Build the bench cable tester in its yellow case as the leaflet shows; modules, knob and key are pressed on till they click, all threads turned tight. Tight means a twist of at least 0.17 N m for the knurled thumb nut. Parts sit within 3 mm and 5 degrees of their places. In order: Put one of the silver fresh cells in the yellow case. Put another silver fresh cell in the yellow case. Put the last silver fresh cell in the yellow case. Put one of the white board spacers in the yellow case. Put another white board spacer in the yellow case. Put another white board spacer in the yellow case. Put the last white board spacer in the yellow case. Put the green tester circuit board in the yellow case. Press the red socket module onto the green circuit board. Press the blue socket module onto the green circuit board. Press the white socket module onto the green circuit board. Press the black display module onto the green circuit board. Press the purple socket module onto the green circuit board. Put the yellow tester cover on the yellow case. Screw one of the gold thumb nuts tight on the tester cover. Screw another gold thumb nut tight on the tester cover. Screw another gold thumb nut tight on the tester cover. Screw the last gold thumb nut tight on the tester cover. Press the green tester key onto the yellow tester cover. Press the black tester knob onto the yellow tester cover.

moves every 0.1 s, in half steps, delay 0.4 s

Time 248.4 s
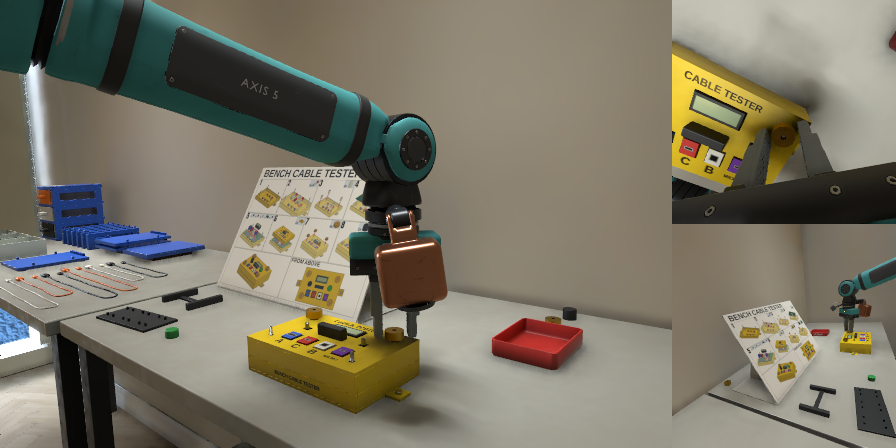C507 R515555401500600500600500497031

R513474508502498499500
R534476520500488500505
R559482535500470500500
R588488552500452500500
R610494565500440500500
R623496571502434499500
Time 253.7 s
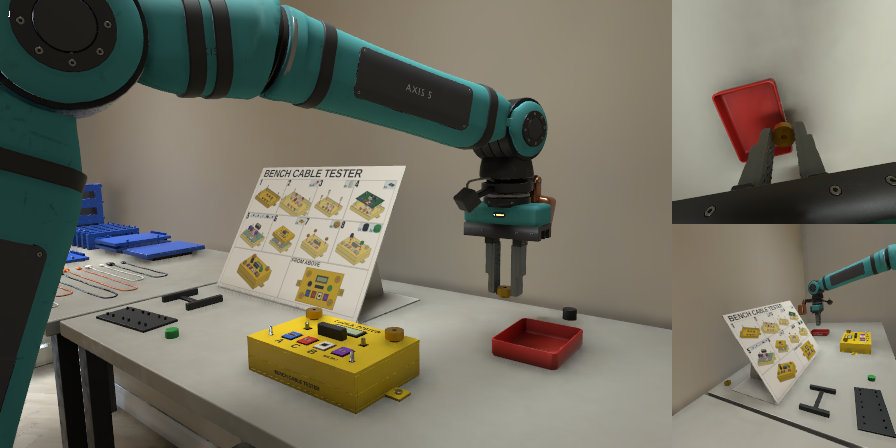C507 R556549422500600500419500558023

R434496455500408500500
R432498456498410501500
R432496456498410501500
R432498456498408501500
R433498454500408500500
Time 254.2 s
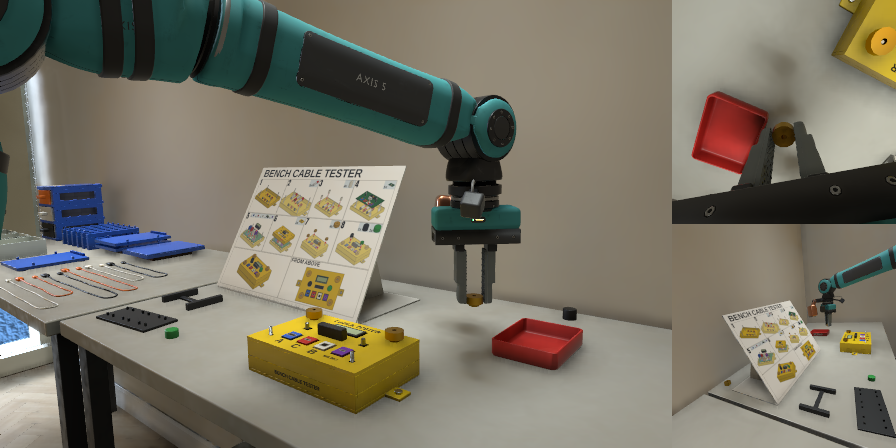C507 R542549413501600501400501494023

R433498454501408502500
R431496454500410500500
R432496456498410501500
R432498456498410501500
R432498456498408501500
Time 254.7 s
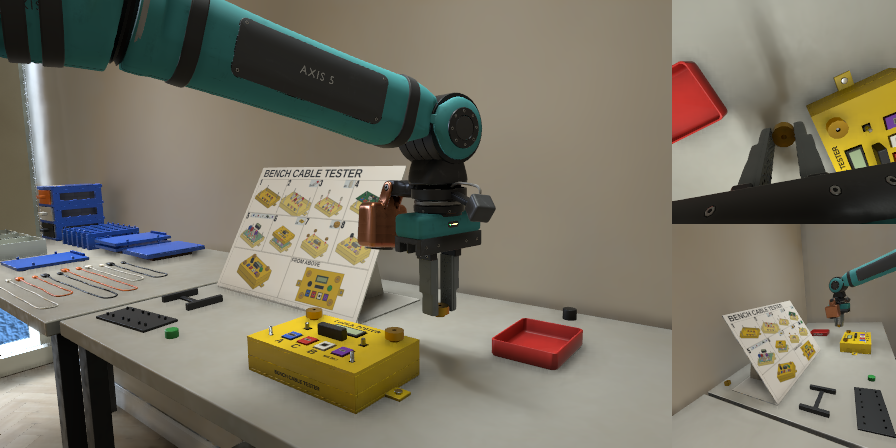C507 R528550403500600500426501433023

R433500454500408500500
R433500454500410500500
R433502454500416500500
R436502457498428501500
R448504467500450500500
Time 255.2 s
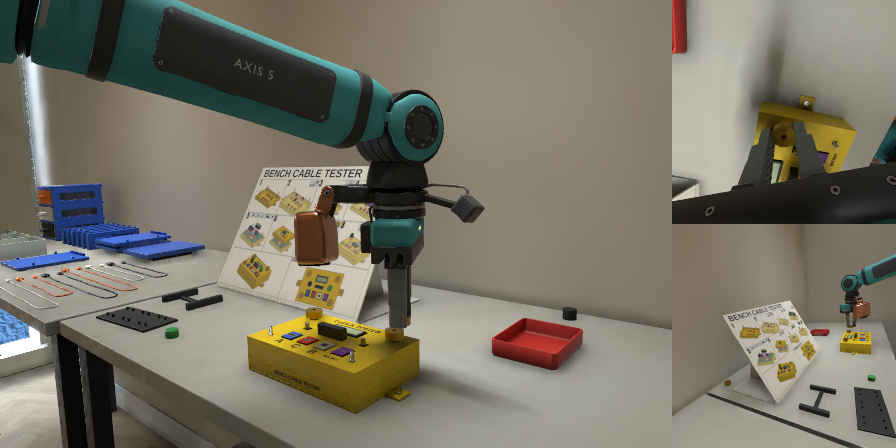C507 R512550393500600500491500400023

R464508477500474500500
hold
R492502494
hold
R497498499
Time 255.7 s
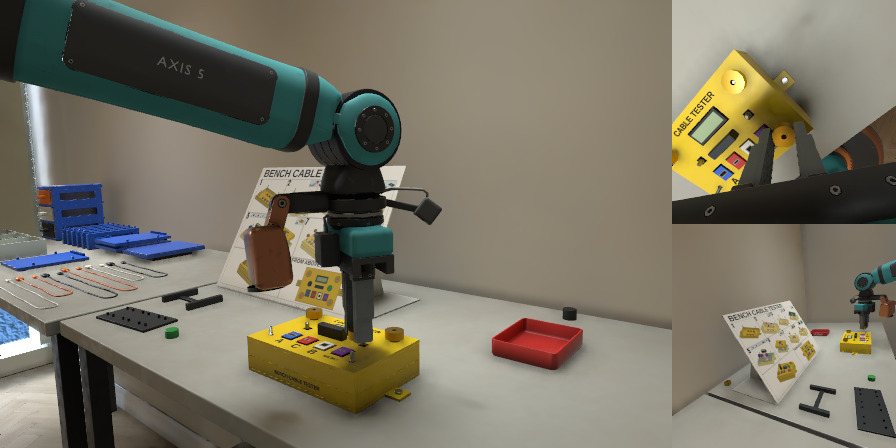C507 R502551386500600501531500405023

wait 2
R497500499
R497504499
R497506499
R499508498
R499508498
R497510499
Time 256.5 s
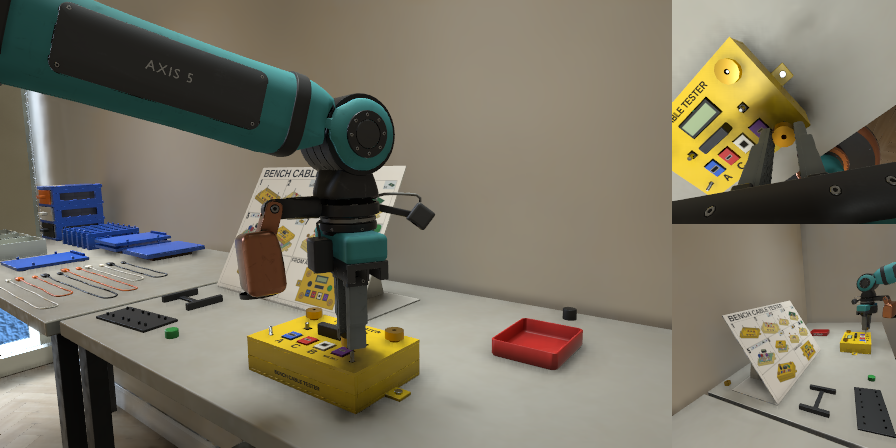C507 R501552385500600500532500405023

R497510499
R497510499
R497508499
R498504501500502500500
R500502500500516500504
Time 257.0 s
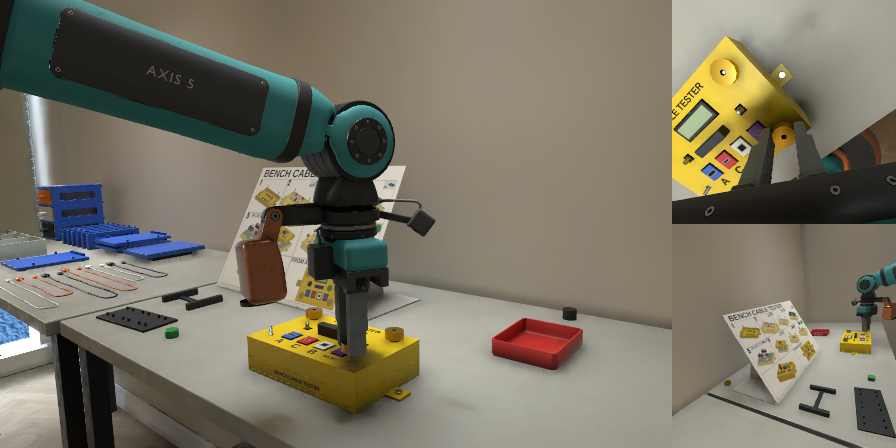C507 R501554385500600500532500405023

R500502500500538500500
R500502500500574500500
R500502500500606500500
R500502500500626500500
R500502500500636500500
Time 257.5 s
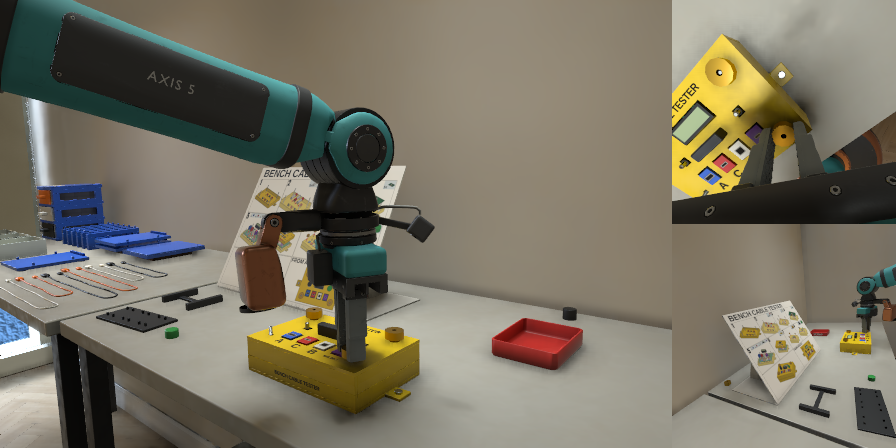C507 R501555385500600500527500404022

R500502500500638500500
R500502500500638500500
R499502498500638500500
R499502498500638500500
R499502498500638500500
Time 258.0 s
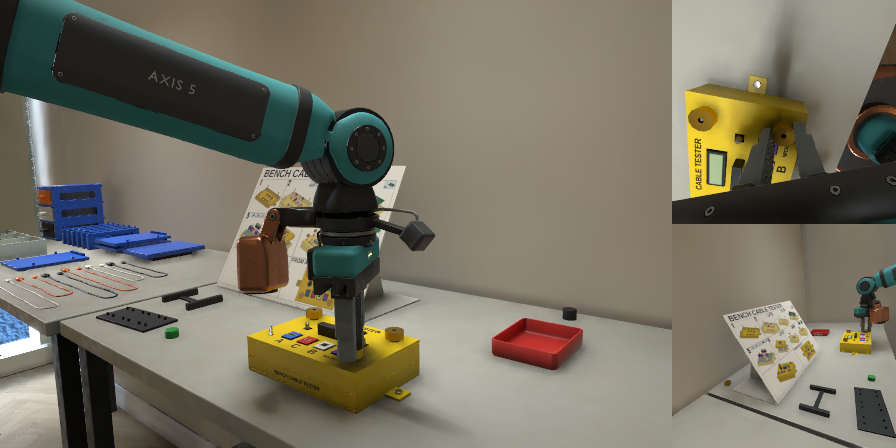C507 R501555385500600500441500419022

R499502498500638500500
R499502498500638500500
R499502498500638500500
R499502496500638500500
R499502496500638500500
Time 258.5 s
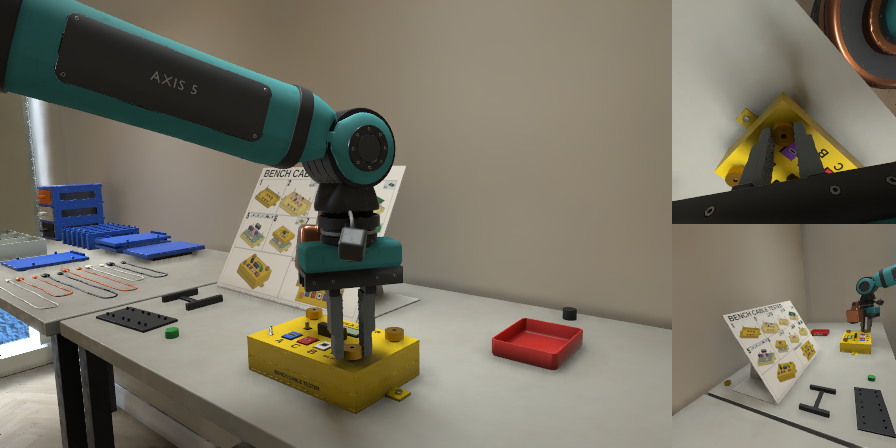C507 R501555385500600500400500506022

R497502497500638500500
R497502497500638500500
R497502497500638500500
R497502499500638500500
R497502499500638500500
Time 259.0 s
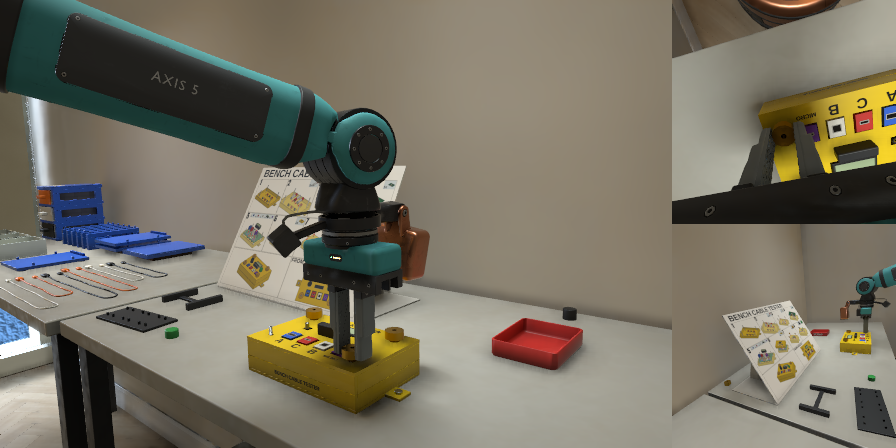C507 R501555385500600500444500583022

R497502499500638500500
R497502499500638500500
R496502499500638500500
R496502499500638500500
R496502499500638500500
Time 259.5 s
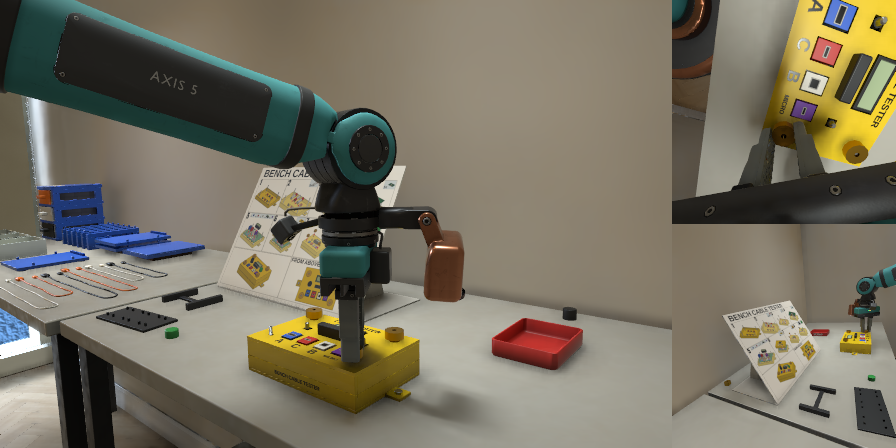C507 R501555385500600500540500592022

R496502499501638502500
R496502501501638502500
R498502501501638502500
R498502501500638500500
R498502501500616500500
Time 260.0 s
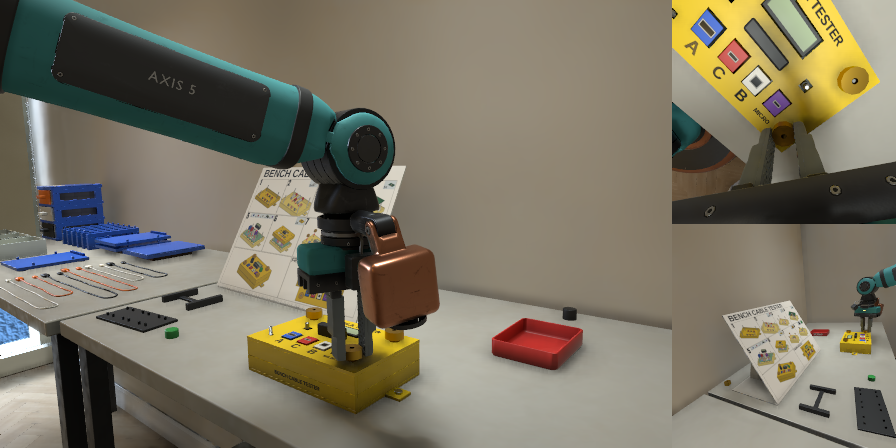C507 R501555385500600500599500514022

R498502501500574500500
hold
hold
hold
hold
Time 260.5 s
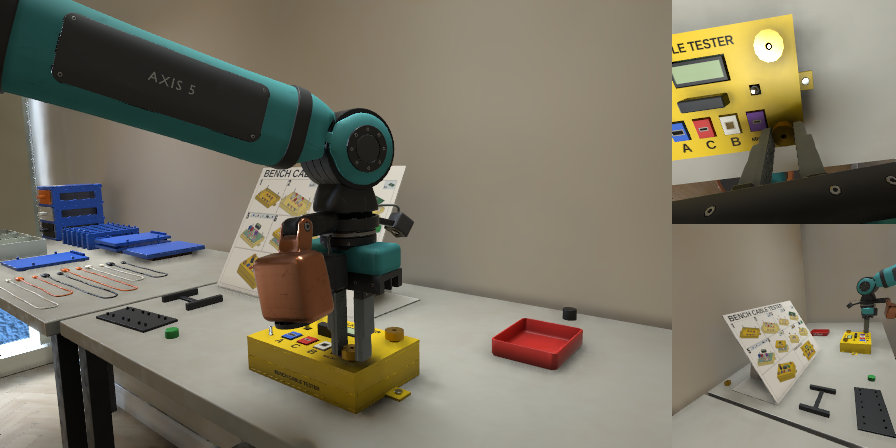C507 R501555385500600500569500428022

R498502501502484499510
R498502501502464499509
R498502501500426500500
R499498498500394500500
R499496498500372500500
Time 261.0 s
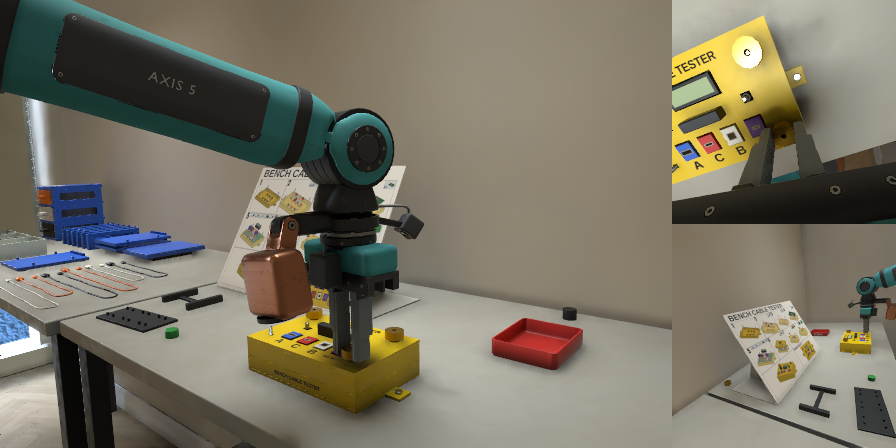C507 R501555385500600500564500424022

R499496498500366500500
R498498501500364500500
R498498501500364500500
R498498501500362500500
R499496498500364500500
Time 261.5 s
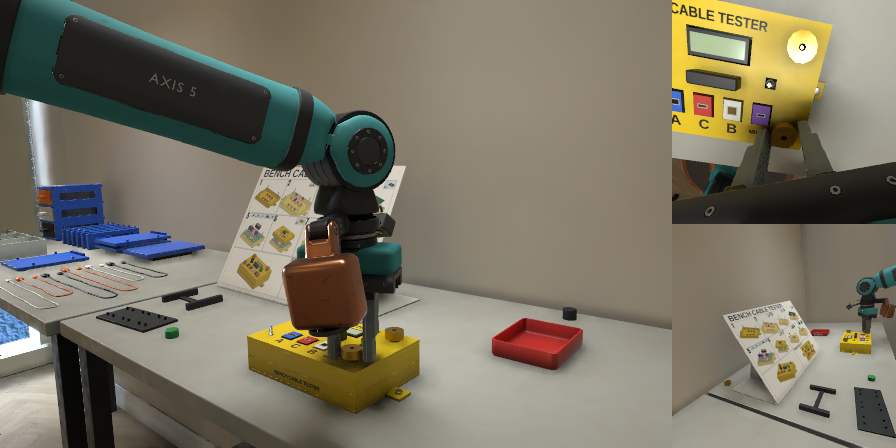C507 R501556385500600500599500486031

R499498498501364497500
R499498498502364499500
R497498499502362499500
R498496501500362500500
R498498501499364498500
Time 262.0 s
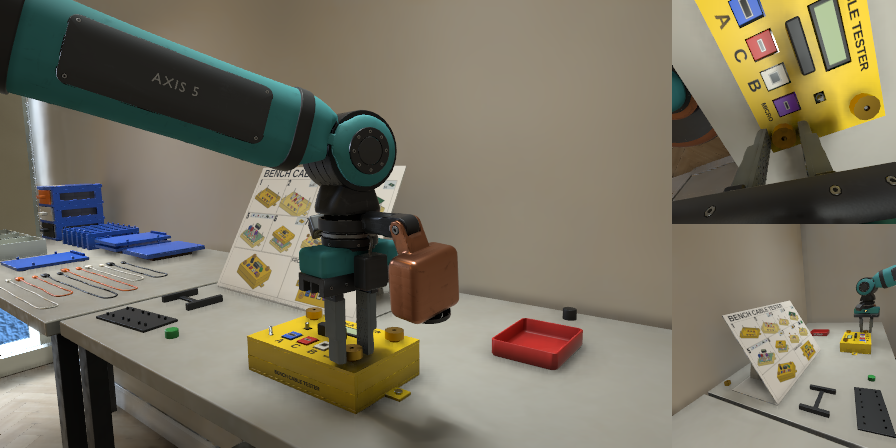C507 R501556385499600500564500576031

R497498499499364498500
R499498498500364500500
R499498498500364500500
R499498498501364502500
R497498499502364499500
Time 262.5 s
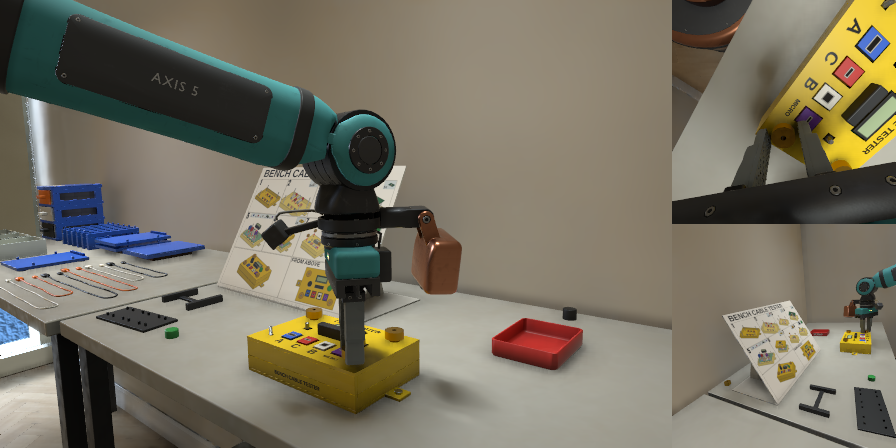C507 R501556385500600500469500595031

R497496499500362500500
R500496500500362500500
R500498500500364500500
R500498500501364502500
R497498499500364500500
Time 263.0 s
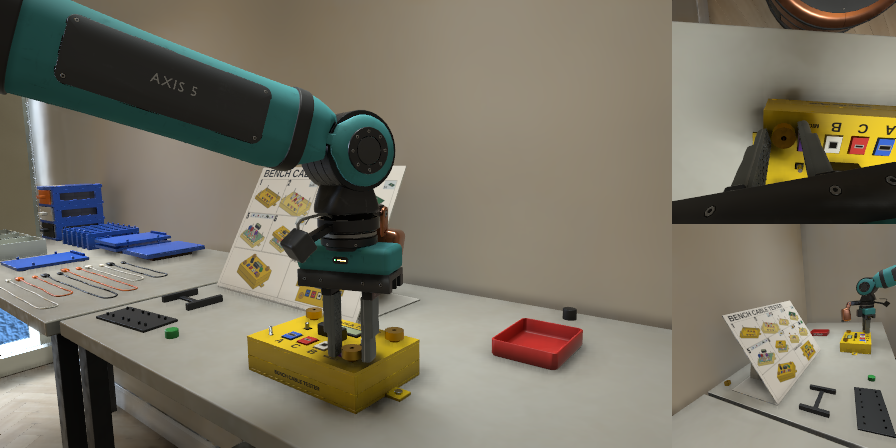C507 R501556385500600500403500525031

R497498499500362500500
R497498499500364500500
R499498498500364500500
R499498498498364501500
R500498500500364500500
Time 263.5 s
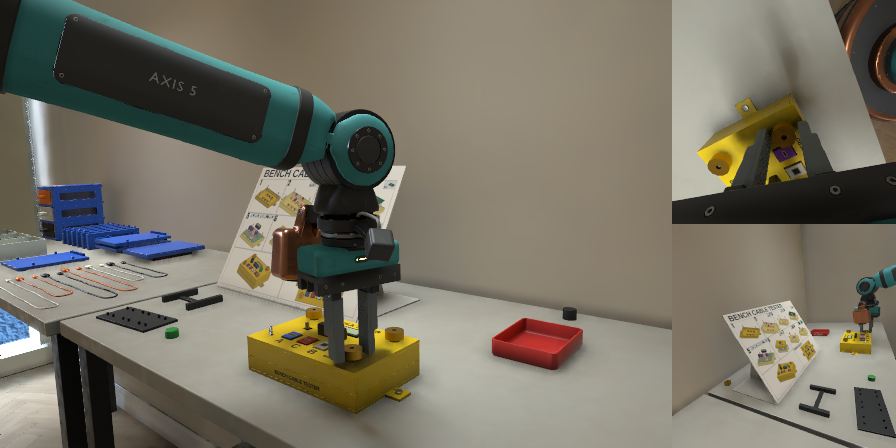C507 R501555385501600500428500431031

R498498501500384500500
R498498501500426500500
hold
hold
hold
